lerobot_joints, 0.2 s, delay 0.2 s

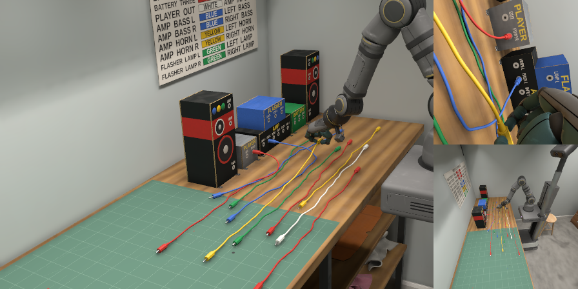R joints 5 25 -7 132 25 -27 -50, 468 -132 56, 9 -49 -87, 100 6 6, 2, tips 15 30 90, 15 51 91, 6 37 55. Torso joints 547. Base. Camera -164 1314 664, 54 -76 -35, -83 -56 -7
{"j1.pos": 4.8, "j2.pos": 25.0, "j3.pos": -6.7, "j4.pos": 132.4, "j5.pos": 24.7, "j6.pos": -26.9, "j7.pos": -49.9, "grip.pos": 2, "thumb_x.pos": 15.1, "thumb_y.pos": 29.7, "thumb_z.pos": 89.6, "index_x.pos": 15.1, "index_y.pos": 51.1, "index_z.pos": 90.9, "middle_x.pos": 5.7, "middle_y.pos": 36.9, "middle_z.pos": 54.7, "t1.pos": 547.3, "forward.pos": 0.0, "left.pos": 0.0, "turn_left.pos": 0.0}

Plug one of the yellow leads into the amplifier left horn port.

{"j1.pos": 29.6, "j2.pos": 21.2, "j3.pos": 6.5, "j4.pos": 134.8, "j5.pos": -26.9, "j6.pos": -33.2, "j7.pos": -22.3, "grip.pos": 1, "thumb_x.pos": 15.1, "thumb_y.pos": 34.7, "thumb_z.pos": 87.6, "index_x.pos": 15.2, "index_y.pos": 47.0, "index_z.pos": 89.9, "middle_x.pos": 5.7, "middle_y.pos": 37.9, "middle_z.pos": 53.7, "t1.pos": 547.2, "forward.pos": 0.0, "left.pos": -0.2, "turn_left.pos": 0.0}
